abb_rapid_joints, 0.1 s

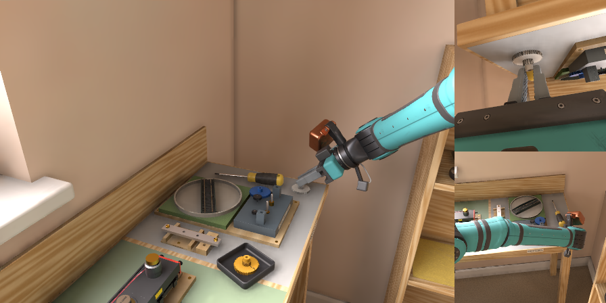R joints 70 13 111 61 52 -105, 459 -628 30, 75 -3 -66, 4 100 0, 12. Camera 338 214 494, 34 -84 -42, -93 -37 -1
MoveAbsJ [69.6,13.0,110.7,60.9,52.4,-105.3], vmax, fine, tool0;
g_MoveTo 12.1;

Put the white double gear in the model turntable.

MoveAbsJ [69.5,12.3,110.0,59.9,53.1,-103.7], vmax, fine, tool0;
g_MoveTo 7.1;
